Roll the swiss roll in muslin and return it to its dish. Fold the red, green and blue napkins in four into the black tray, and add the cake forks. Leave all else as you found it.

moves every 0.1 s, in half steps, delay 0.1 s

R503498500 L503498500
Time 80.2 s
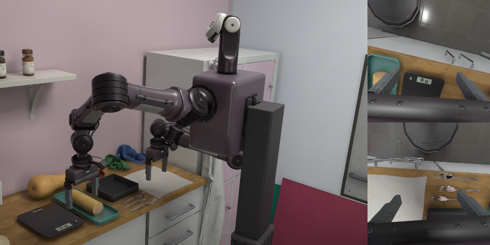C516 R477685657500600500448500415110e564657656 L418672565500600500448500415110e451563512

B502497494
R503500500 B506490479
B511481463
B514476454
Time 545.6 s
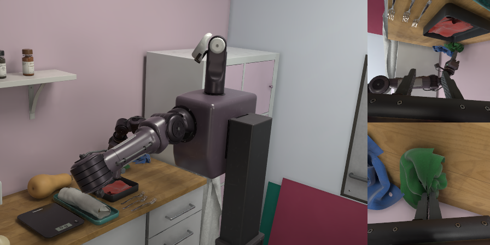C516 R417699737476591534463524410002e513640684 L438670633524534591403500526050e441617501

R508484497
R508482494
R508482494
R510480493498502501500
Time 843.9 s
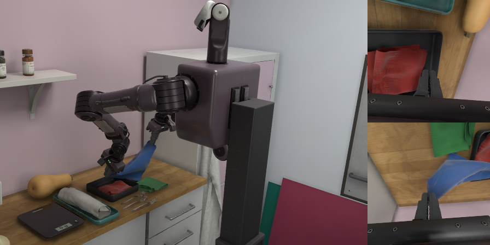C516 R468668715472593525436501424002e551646650 L420693673466584542434447552002e421591584

R509506513 L511482509
R509506513 L511482509
R509506513 L510484508
R508508511 L510486508
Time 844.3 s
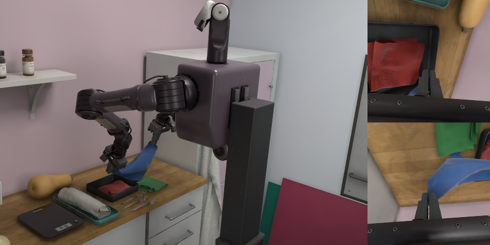C516 R469670718472593525436501423002e551646651 L422690675466584542434446552002e421590585

R507508510 L510486508
R508506511 L507486507e505492514
R508506511 L509488506
R508510511 L510488508
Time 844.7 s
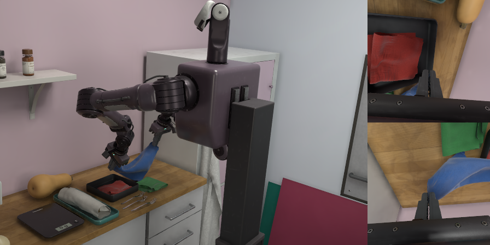C516 R470672721472593525436501424002e551646651 L423687677466584542434447552002e422589587

R508512511 L510486508
R508510511 L510486508
R508510511 L512488506
R508512511 L512488506
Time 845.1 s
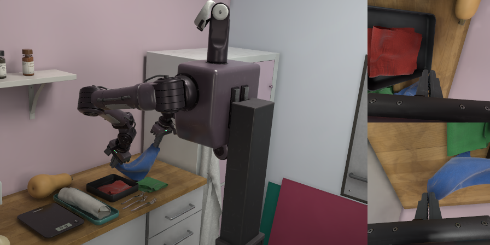C516 R472674724472593525435501424002e551646652 L425685679466584542434447552002e423588588

R505512511 L512488506
R505510511 L511488505
R507510510 L511490505
R506508505 L510492503
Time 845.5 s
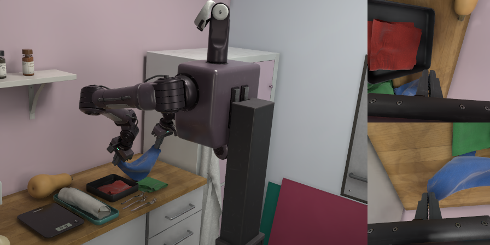C516 R473677727472593525436501424002e551646653 L428683681466584542434447552002e423587590

R505506504 L507492503
R504506502 L504494499
R503502500 L503496498
R502500499
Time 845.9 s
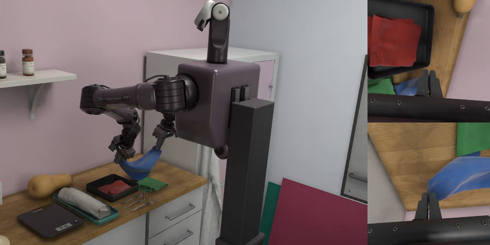C516 R474679729472593525435501424002e552646653 L429681682466584542434447552002e424587591

L502498499
hold
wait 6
R503498498 L502498496
R505498497 L507498495
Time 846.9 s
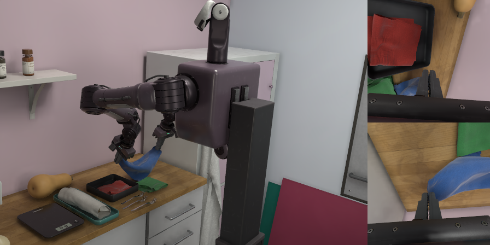C516 R474680729472593525435501424002e552646653 L429681682466584542434447552002e424587591

R508498494 L508498494
R510498493 L513498494
R513500491 L516500491
R515500490 L518500490
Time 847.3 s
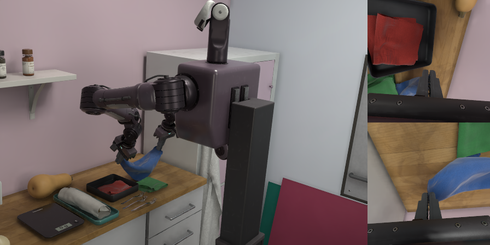C516 R476680728472593525436501424002e553646651 L432681681466584542434447552002e424588591

R516500489 L518500490
R516500489 L519500489
R516500489 L520500491
R516500489 L519500489e502496506
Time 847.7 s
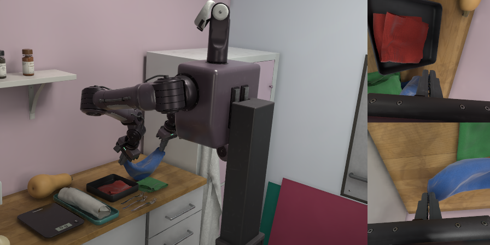C516 R479680726472593525436501424002e555647649 L435682679466584542434447552002e424588591

R516500489 L519500489
R516502489 L518500490
R515502490 L518502490
R515504490 L518504490
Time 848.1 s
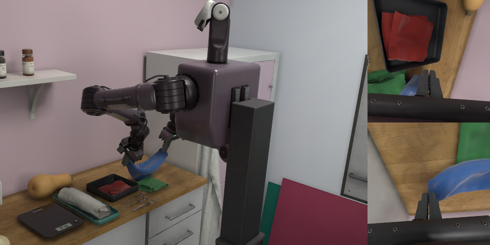C516 R482681724472593525436501424002e557647646 L439682678466584542434447552002e424588591

R515508487 L516506489
R517508486 L518508487
R518510487 L518510487
R518512487 L518512487
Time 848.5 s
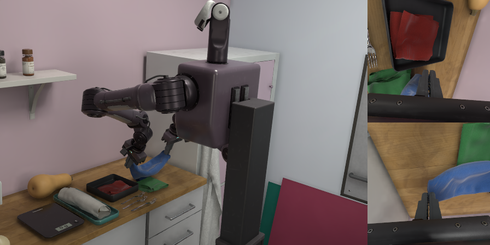C516 R486683722472593525435501424002e560647642 L443684675466584542434447552002e425591592

R517514486 L518512487
R515512487 L518512487
R515512487 L516512489
R515512490 L514512488
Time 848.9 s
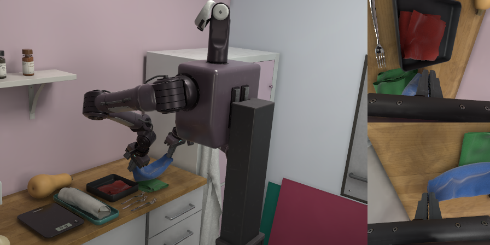C516 R490686719472593525436501424002e564647640 L447687673466584542434447552002e426593592

R513512491 L510510490
R510508490 L509508491
R509506491 L508506494
L507504495
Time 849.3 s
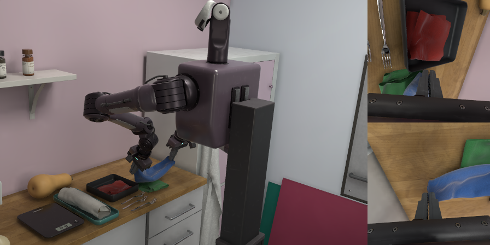C516 R492688718472593525435501424002e566647638 L449689672466584542434446552002e426594592

R502500496
hold
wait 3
R499496498 L498496497
R497492500 L496492498
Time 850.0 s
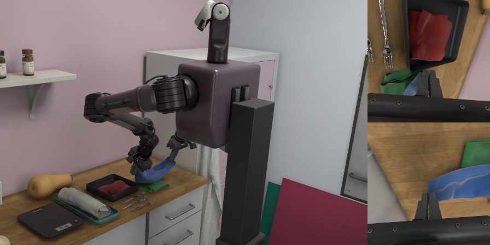C516 R492689717472593525435501424002e567647638 L449690672466584542434447552002e426595592

R494486499 L493488497
R493482500 L490486497
R490478500 L488482496
R487476502 L486478498e493482497
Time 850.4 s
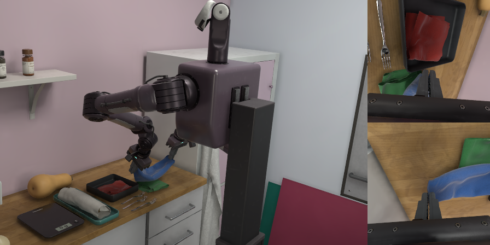C516 R491686718472593525436501424002e565647638 L447687672466584542434447552002e425593590

R487474502 L483478500
R487472502 L482478498
R485472503 L482478498
R485474503 L484480499
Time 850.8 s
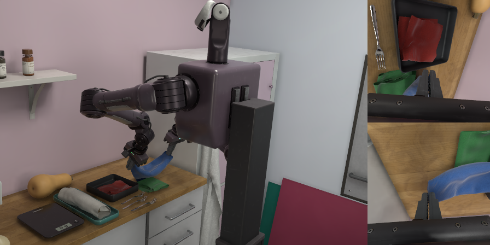C516 R488681719472593525435501424002e561647639 L444683672466584542434447552002e424590589

R488480504 L486482500
R491482504 L487484502
R491486504 L487486502
R490486502 L488488501
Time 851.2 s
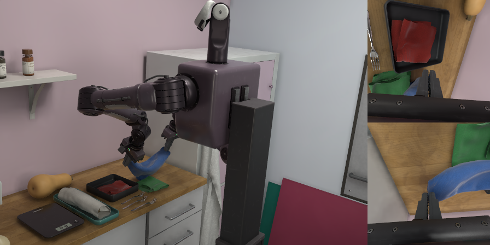C516 R484676720472593525435501424002e557647642 L440679672466584542434447552002e422587587

R490488502 L488490501
R489488505 L487490502
R489486505 L488490504
R489488505 L488490504
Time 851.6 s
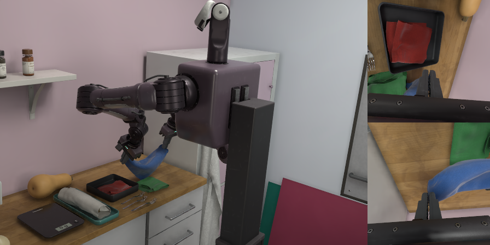C516 R482674721472593525435501424002e555647643 L437677673466584542434447552002e421586587

R489490505 L486490505
R490488507 L486490505
R492488506 L488492504
R491490504 L490492502
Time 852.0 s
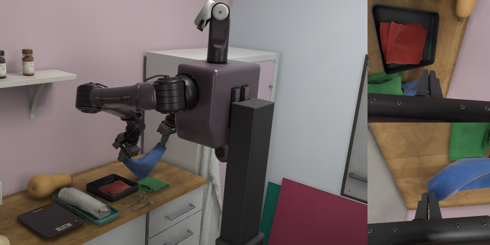C516 R479672723472593525435501424002e552647646 L434675675466584542434447552002e421585586

R492492503 L491492501
R492492503 L491494501
R494494502 L494496502
R497494502 L496496501
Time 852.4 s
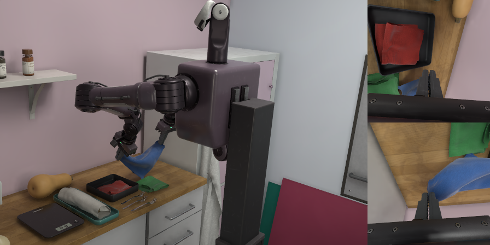C516 R477670724472593525435501424002e550646648 L431674675466584542434447552002e421584586

R498494501 L497496500
R499496498 L497496500
R499498498
hold
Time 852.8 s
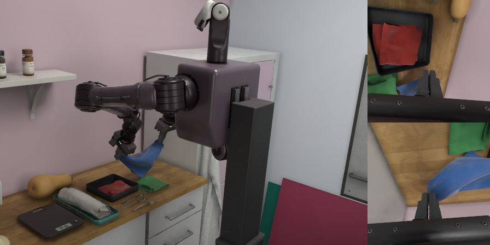C516 R476670725472593525435501424002e549646648 L430674676466584542434447552002e420584586

hold
hold
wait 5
R502500499 L502500499
R500502500 L500502500e503496508
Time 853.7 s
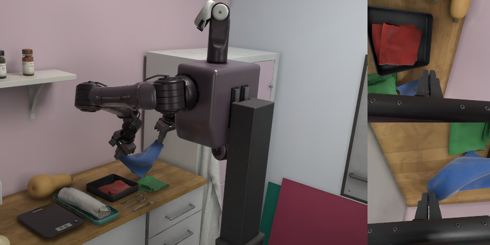C516 R476670725472593525435501424002e549646649 L430674676466584542434447552002e420584586

R498504501 L498504501
R497506502 L497506502
R495510503 L495510503
R493510505 L494510502
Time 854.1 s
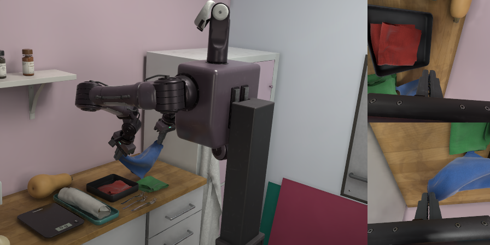C516 R475671726472593525436501424002e550646650 L430675677466584542434447552002e421584587

R495510503 L494512502
R495512503 L495512503
R495512503 L495512503
R497510502 L497512502
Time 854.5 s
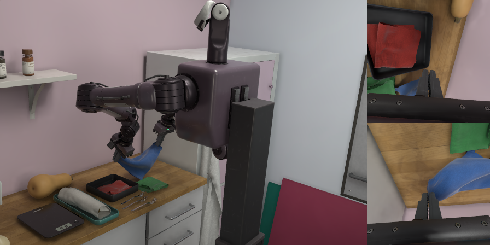C516 R474674727472593525435501424002e550646651 L428678678466584542434447552002e421585587

R497510500 L498510501
R499508498 L500508500
R500508497 L500506497
R502506496 L502506496
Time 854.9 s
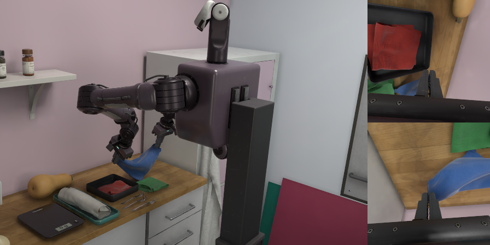C516 R473676728472593525435501424002e551646653 L427681679466584542434447552002e422586588

R502504496 L502506496
R503504498 L504504495
R505504497 L504504495
R507502495 L504504495
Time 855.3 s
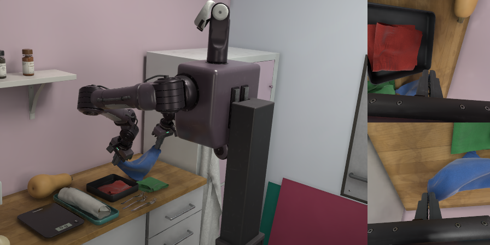C516 R473678727472593525436501424002e552646653 L428682679466584542434446552002e422587588

R505500494 L505502494
R507500493 L509500491
R512500489 L512500489
R514500488 L514498488
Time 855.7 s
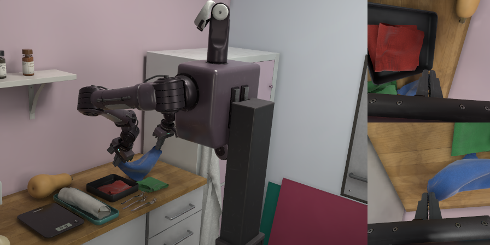C516 R475679726472593525435501424002e553646651 L429683677466584542434447552002e422588587

R514500485 L514498485
R516500484 L516500484
R516500484 L516500484
R516498484 L517500486e501494504
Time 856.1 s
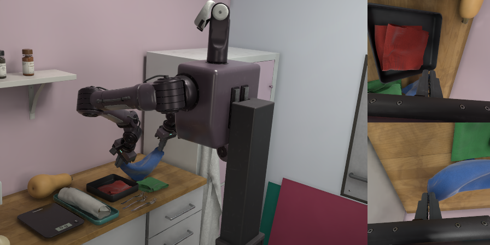C516 R478679724472593525435501424002e555647648 L432683675466584542434447552002e422588586

R516500484 L517500486e501494504
R515500487 L515500487e500500500
R515502487 L514502485e499506496
R515502487 L514502485
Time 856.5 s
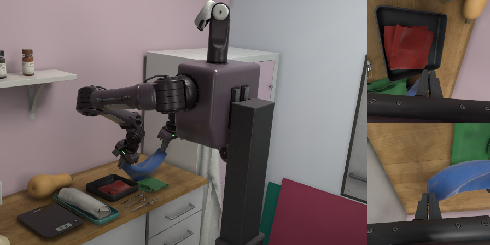C516 R481680721472593525436501424002e558647644 L435683672466584542434447552002e422588586

R515504487 L515504487
R515506487 L515506487
R515508487 L515508487
R515510487 L514510485
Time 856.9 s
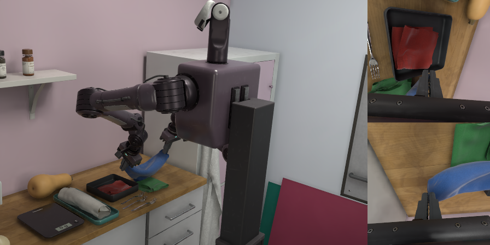C516 R484681718472593525436501424002e561647641 L438685669465584542434446552002e422590585

R514510488 L514510485
R512510486 L514510488
R512510486 L514510488
R515510487 L514512488
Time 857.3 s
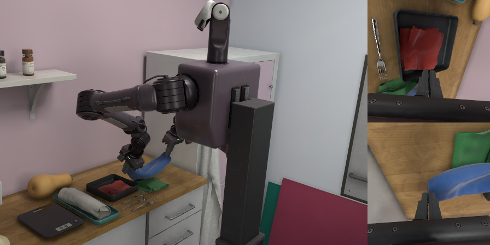C516 R487683716472593525435501424002e565647639 L441687667466584542434447552002e422591585

R514512488 L514512488
R514514488 L514512488
R515514487 L515514487
R514514485 L515516487
